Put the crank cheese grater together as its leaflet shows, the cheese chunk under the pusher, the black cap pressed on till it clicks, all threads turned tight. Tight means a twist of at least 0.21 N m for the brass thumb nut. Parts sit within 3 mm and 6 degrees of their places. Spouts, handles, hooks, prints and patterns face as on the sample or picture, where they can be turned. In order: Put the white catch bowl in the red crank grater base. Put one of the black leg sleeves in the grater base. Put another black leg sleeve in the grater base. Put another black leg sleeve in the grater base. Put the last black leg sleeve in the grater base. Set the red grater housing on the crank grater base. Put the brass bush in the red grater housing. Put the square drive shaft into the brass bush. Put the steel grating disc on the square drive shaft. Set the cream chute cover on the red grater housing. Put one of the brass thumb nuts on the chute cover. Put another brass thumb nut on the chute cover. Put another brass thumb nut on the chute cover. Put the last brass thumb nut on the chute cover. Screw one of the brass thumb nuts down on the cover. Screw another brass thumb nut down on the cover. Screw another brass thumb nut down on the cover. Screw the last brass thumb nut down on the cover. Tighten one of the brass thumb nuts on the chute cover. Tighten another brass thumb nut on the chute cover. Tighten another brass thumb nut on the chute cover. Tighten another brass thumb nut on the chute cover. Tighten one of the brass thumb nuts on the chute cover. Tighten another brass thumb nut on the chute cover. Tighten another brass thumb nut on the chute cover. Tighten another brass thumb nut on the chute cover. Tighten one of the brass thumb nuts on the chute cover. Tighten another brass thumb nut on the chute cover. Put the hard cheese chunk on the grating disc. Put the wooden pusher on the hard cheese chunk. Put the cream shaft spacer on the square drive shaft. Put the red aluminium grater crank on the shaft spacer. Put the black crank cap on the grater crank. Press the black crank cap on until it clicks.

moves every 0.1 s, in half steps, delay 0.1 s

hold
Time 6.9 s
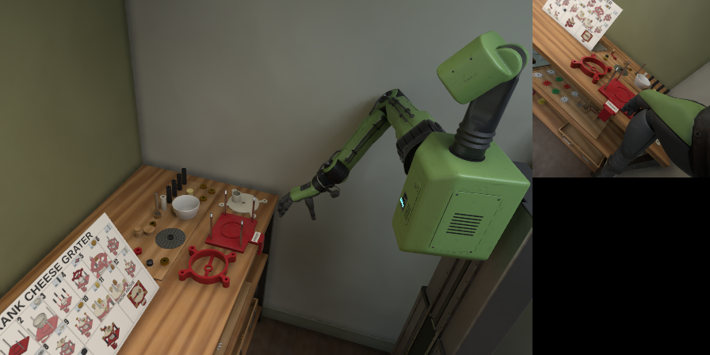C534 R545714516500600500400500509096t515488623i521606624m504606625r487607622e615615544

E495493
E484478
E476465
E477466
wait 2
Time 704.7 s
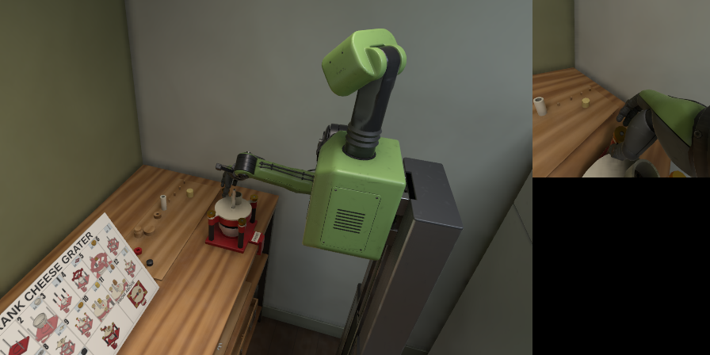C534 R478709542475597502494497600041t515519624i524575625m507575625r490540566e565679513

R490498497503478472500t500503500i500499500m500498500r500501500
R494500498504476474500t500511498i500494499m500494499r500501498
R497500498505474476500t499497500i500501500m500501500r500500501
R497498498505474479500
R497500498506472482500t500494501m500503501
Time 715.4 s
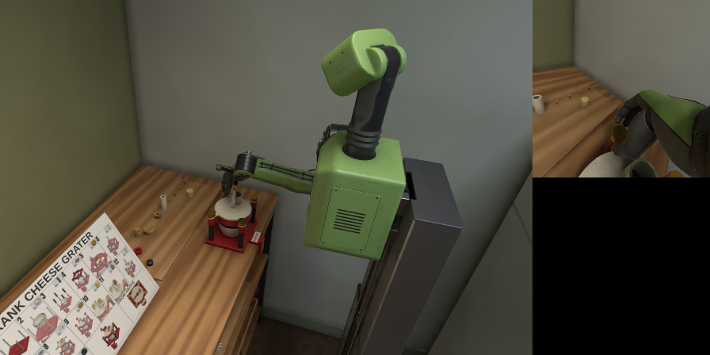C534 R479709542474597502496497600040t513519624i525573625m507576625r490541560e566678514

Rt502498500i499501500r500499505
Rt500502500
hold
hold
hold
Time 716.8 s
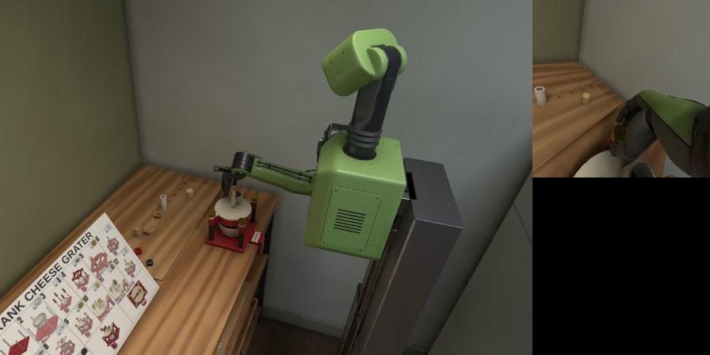C534 R478710542487599501486497599033t515523624i523572625m507571624r490540565e561680513

R496500499505474479500t500497501i500501501m500502501r500500501
R498498499507474480500
R498498499506472482500
R497500498506472482500
R497502498507470483500
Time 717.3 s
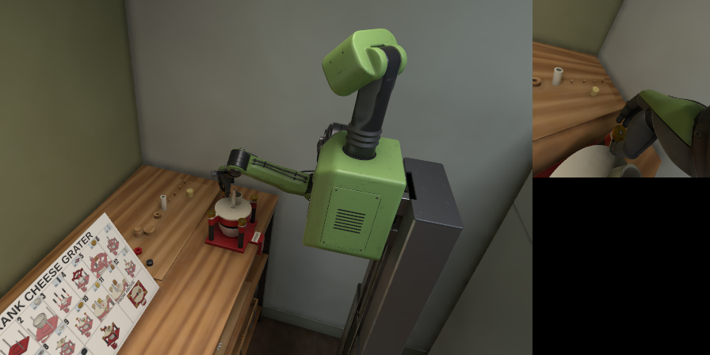C534 R478709541505600505461497592037t516521624i523573626m507573625r490540566e558680512

R498502496508470486500
R500502497508470486500t499499500
R500504497509470487500
R500504497509470487500
R500504497510472490500t498499500
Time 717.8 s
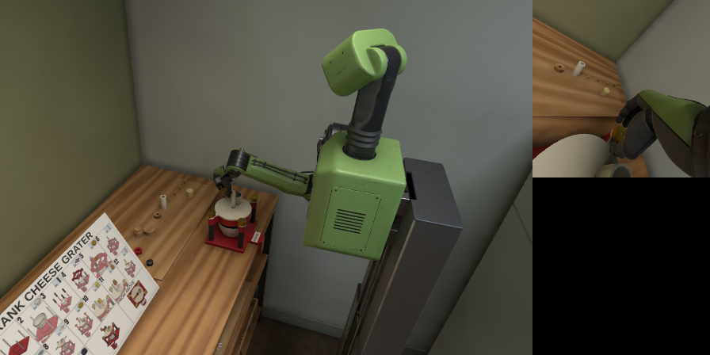C534 R478709541514598515439497579037t516521624i523573626m507573625r490540566e558680512

R501504498506482495500
hold
hold
R503502502500500500500
Rt500503500i500494499m500496500
R502502504t501504500i500493499m500495500
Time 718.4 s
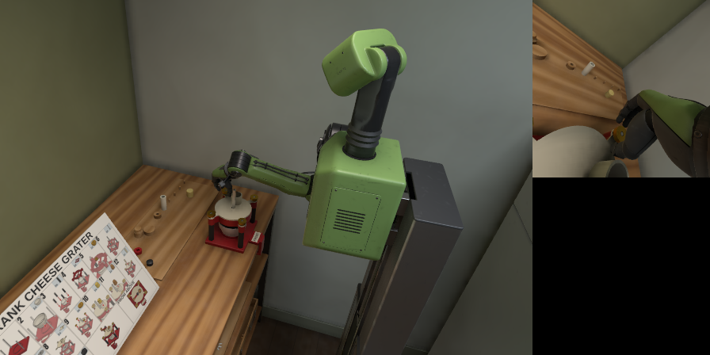C534 R478710541516597520430497572035t514521624i523571626m507572625r490540566e560681511

R504502505500502500500m500495500
Rt501504500i500496500m500495500
Rt500504500i500496500m500495500
Rt500504500m499500500
R502502501499502502500t500505500i500501500m500501500
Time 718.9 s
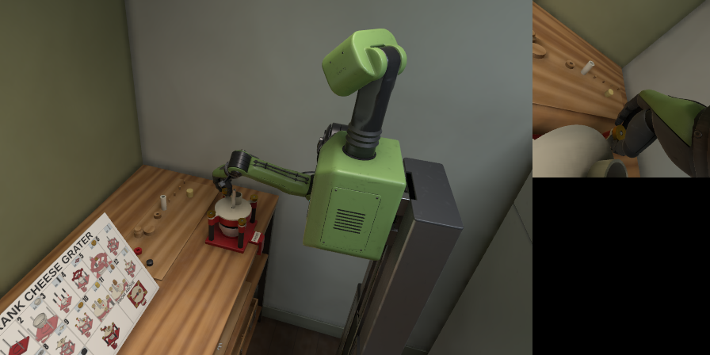C534 R478710541517597520431497572024t514526624i524564625m506566626r490540566e560680512

R502500501497512505500t501505499i500498500m500496499
R502500504493524510500t502514496i499493498m500491497r500500497
R501500506491530513500t503518495i499489497m499489496
R500498503491532513500t504521493i498489496m499489495r500500497
R503498502491532513500t507525492i498489497m499488496r500500497
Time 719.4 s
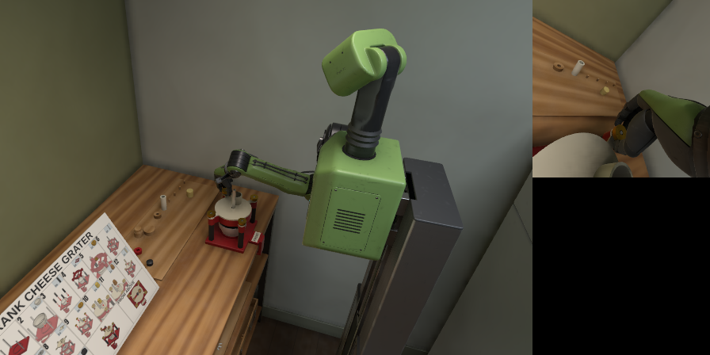C534 R478710541512599511447497585021t510527624i524562625m506565625r490540563e559680512

R503498502491532516500t510528490i498488496m499487495r500500497
R503496502493532517500t513530488i498488495m499485494r500500497
R504496501493530517500t515530489r500501497
R503498502494530518500t517529489i496487495
R505498503496528519500t512527489r500501497
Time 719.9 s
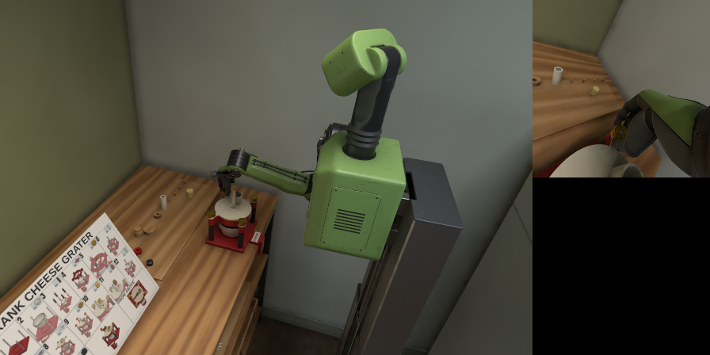C534 R478710541498600503472497596019t510530623i525562625m505565625r490541559e559680512

R505498503496528522500
R508498503495526524500
R508498503497524525500t513528489r500501499
R509500501497520525500
R506500502497514518500
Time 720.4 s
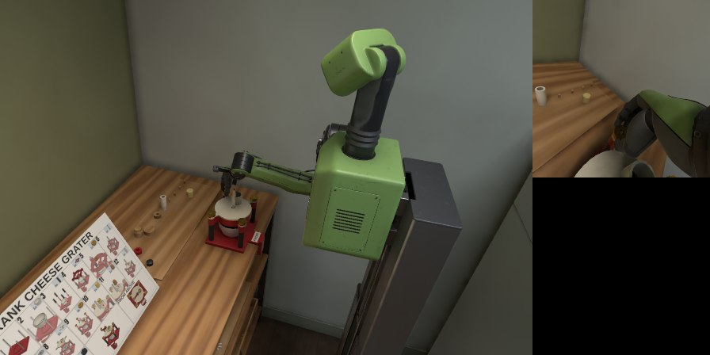C534 R478710541477597502494497600019t511529623i524563625m505565625r490542556e565679513

R503500502500506507500
R503500502
Rt513528490i497484494r500501500
Rt511521493i497488495m500488495
Rt504507499i499496499m500496499r499500500
Rt500499500i500501500m500501500r500499500
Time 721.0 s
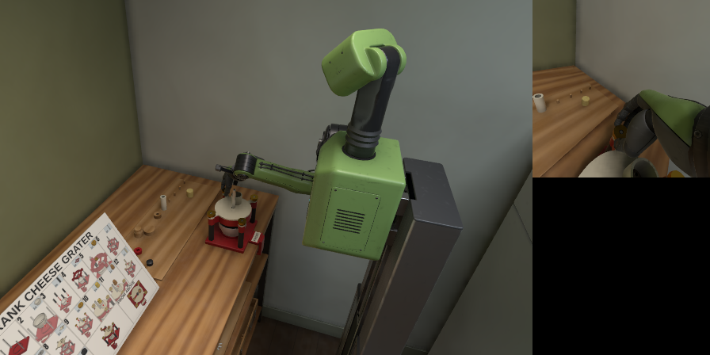C534 R479710541475597502495497600020t511529623i524563625m505566625r490543556e566679513

Rt500498500i500502500m500502500
Rt500497500i500503500m500503500
Rt500496500i500503500m500504500
Rt502490501i499509500m501507500r500499504
Rt503489501r500499505
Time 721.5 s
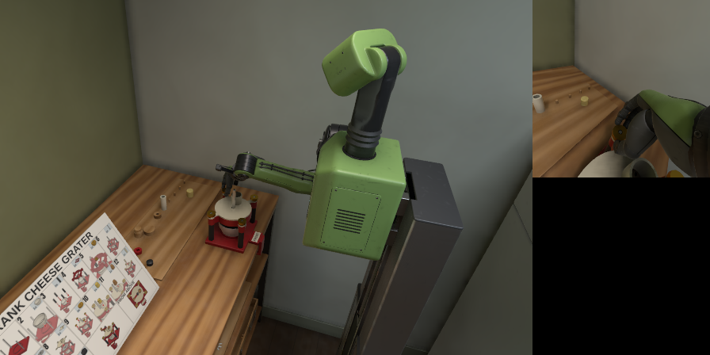C534 R479710542474597502496497600028t511526623i525568626m505570625r490542556e566678514

Rt504490501r500500507
R500500500t503491501r500499506
Rt502491501
Rr500499503
hold
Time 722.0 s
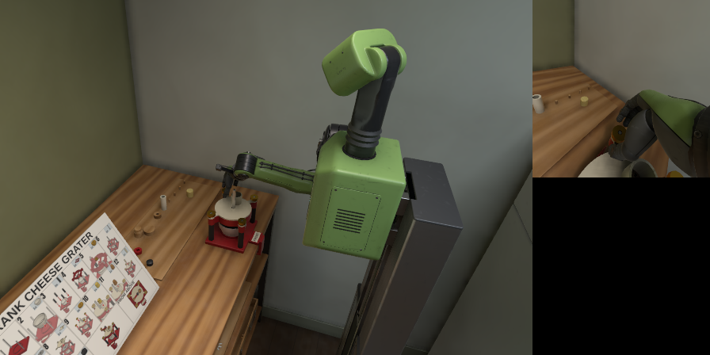C534 R479710542474597502496497600044t517515624i524575626m506575625r490540565e566678514

hold
Rt499499501
R500500500501500498500t499503500i500498500m501498500
R497500500501492488500t499505500i500497500
R496500502502484477500t499515498i499493499m500493499r500500498
R495500504504480474500t500524495i499488498m499489497r500500497
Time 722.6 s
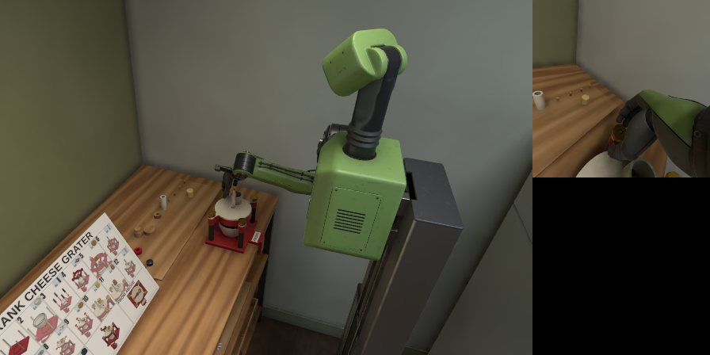C534 R479710541482598501491497600036t516520624i523571625m507572625r490540566e563679513

R496500502505476476500t499501500i500501500m500501500r500500501
R497500500505474479500t499493501r500500502
R497500500505472479500t499492501i501507501m501507502
R496500499506472482500m500503501
R497500498506472482500t498495501i500501500m500501500
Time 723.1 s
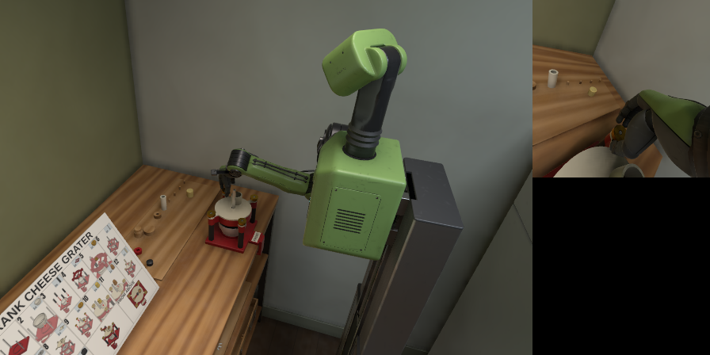C534 R478710542502600504467497594035t516523624i524573626m507573626r490540566e559680512

R500502497507470483500t498494501
R501502496508470486500
R501502496508470486500
R501504496508470486500t497492501
R501504496509468487500
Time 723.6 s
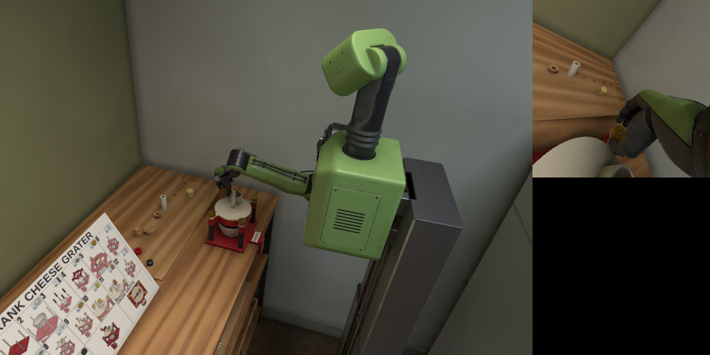C534 R478710542514598514442497581035t515523624i523573625m507573625r490540566e558680512

R502504497510470490500t498491500
R504504498507482493500
hold
R501500498500500500500t501493501
Rt502494501
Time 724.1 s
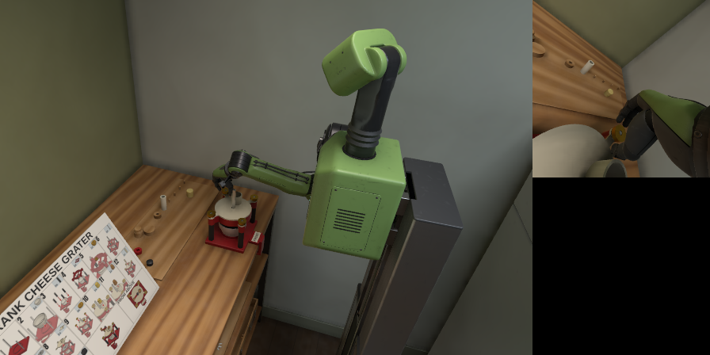C534 R478710542517596520430497572038t512520624i523573625m507573625r490540566e560680512

Rt503500501i500496500m500496500
R501500496t503504500i500495500m500495500
Rt503504500i500495500m500495500
R500500497t503505500i500495500m500495500
Ri500495500m500495500
Rt501503500i500495500m500495500
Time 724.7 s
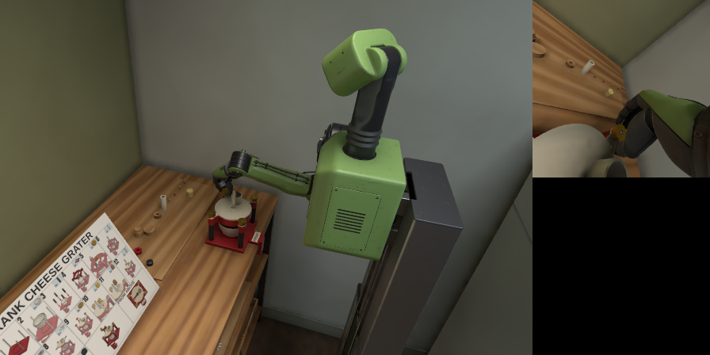C534 R479710541517597520431497572026t514525624i524566625m506567625r490540566e560680511

R500498500499502502500t500499500i500499500m500499500
R500498500495514507500t501511497i499495498m500495497r500500498
R502498501491524509500t502523493i499490496m499489495r500500497
R502498501491530513500t505531489i498485495m499485494r500500497
R502498501491530513500r500500497
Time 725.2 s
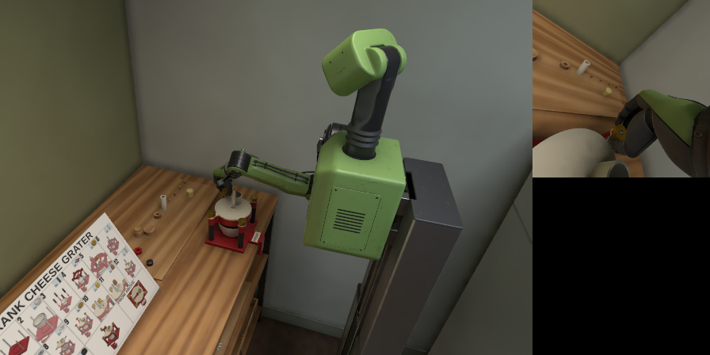C534 R478710541514598514440497580022t512528624i524564625m506565625r490540564e559680512

R502496501492530514500t509530489i497486495m499485494r500500497
R502496501491532516500t511529489m499484494r500500497
R503498502493532517500r500500497
R505498503494530515500
R508498503494528518500i499488496m500483493r500501497
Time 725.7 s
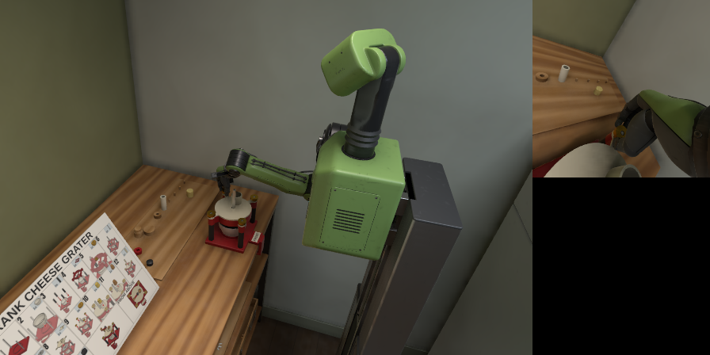C534 R478710541504600505462497593019t514530623i523561624m506566625r490540560e558680512

R508500503494528518500
R509500501495528521500
R509500501495528524500m498482492r500501499
R509500501497524525500
R510500500497520525500
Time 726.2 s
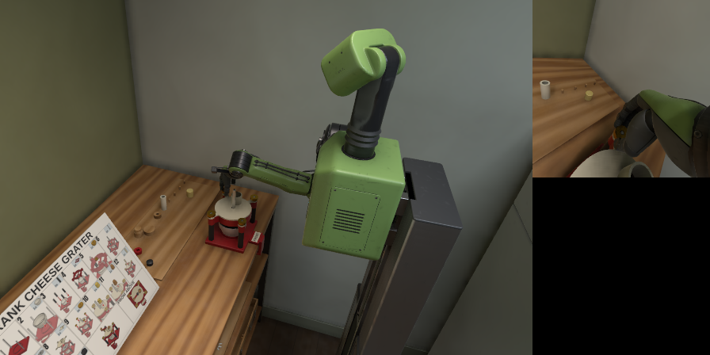C534 R478710541483599501489497599019t511530623i524560624m508567626r490542557e563679513

R509500501498514516500t512528489i497490496m497480491r500501499
hold
hold
hold
R509500501500502500500t507515496i499495498m500489496
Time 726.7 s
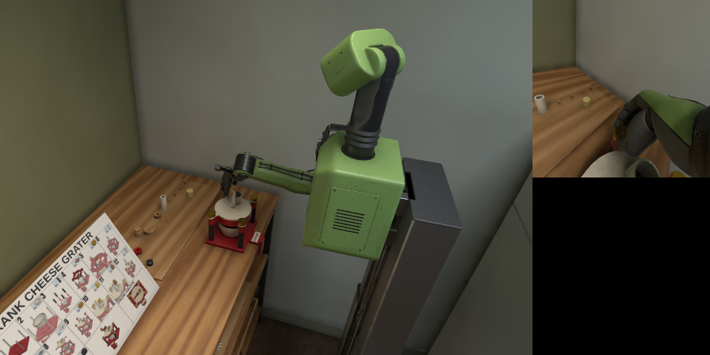C534 R478709541474597502496497600019t510530623i524560625m506568626r490543556e565679513

Rt499500500i501500500m501500500
Rt500499500i500501500m500501500
Rt500498500i499503500m500502500
R504500501t500497500i499503500m500503500
Rt501492500i500509500m500507500r500499503
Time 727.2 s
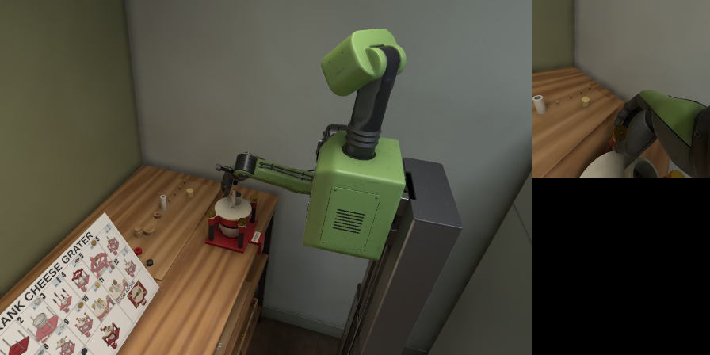C534 R479709542474596502497497600026t510526624i524565625m507570626r490543556e566678514

Rt503492501i500511500r500498506
Rt504493501i499509500m500503500r500497506
R498500499t505495500i499504500m500500499r500499506
Rt504497500r500500504
Rt502499500i500499500r500500503
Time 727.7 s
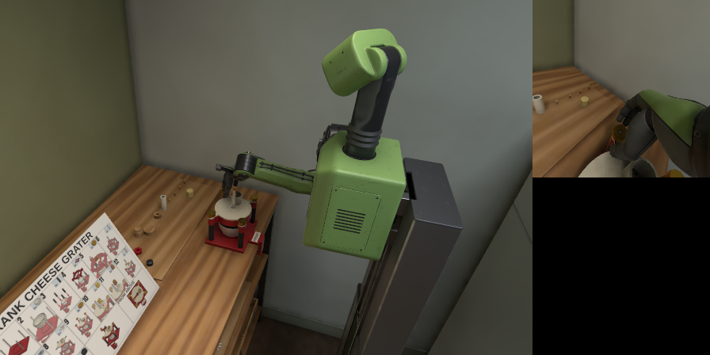C534 R479709541474597502497497600043t515517624i524575625m507575625r490540564e566679513

Rt500501500r500500502
R502500501
hold
hold
hold
R501484498500504500500
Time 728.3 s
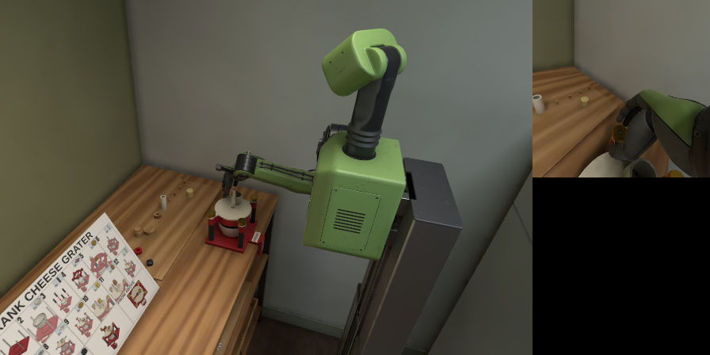C534 R479710542474597502497497600042t516518624i524574625m507575625r490540566e566678514

R500466497501508498500
R493450493502502497500
R485444487503492492500
R481446482505482489500
R477450476505474486500
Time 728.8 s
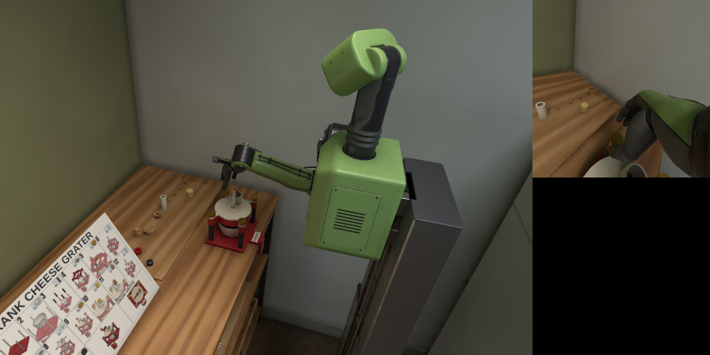C534 R477697539479598504493495600042t516518624i524574625m507575625r490540566e559678515

R479452475506470485500
R481452474506470485500
R486458478507474487500
R488464482505478489500
R492474487506484492500
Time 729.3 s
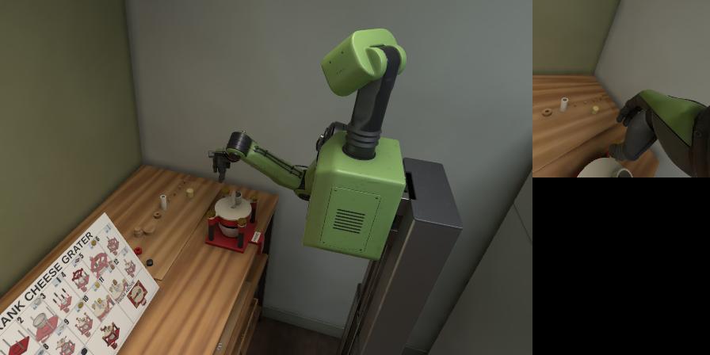C534 R473686533490599506468491594042t516518624i524574625m507575625r490540566e549678513

R494480491503488495500
R497490493
hold
R500500500500500500500
hold
B500500499
B500500489
